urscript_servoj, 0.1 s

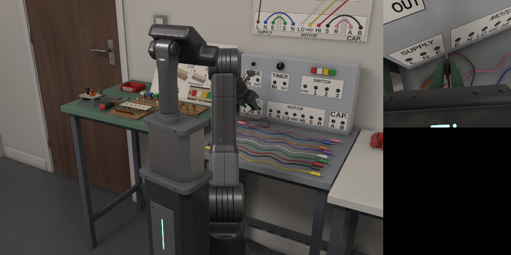R joints -37 34 78 -47 46 76, 663 258 85, 69 -13 -72, -19 -98 0, 12. Torso joints 217. Base. Camera -792 -582 671, 71 59 -38, 63 -77 -2
servoj([-0.6518, 0.5902, 1.3645, -0.8190, 0.7973, 1.3215])
rq_move(227)
set_torso([0.217])
set_base([0.000, 0.000, 0.0000])

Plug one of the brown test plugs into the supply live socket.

servoj([-0.6980, 0.6105, 1.3300, -0.7679, 0.7460, 1.2126])
rq_move(255)
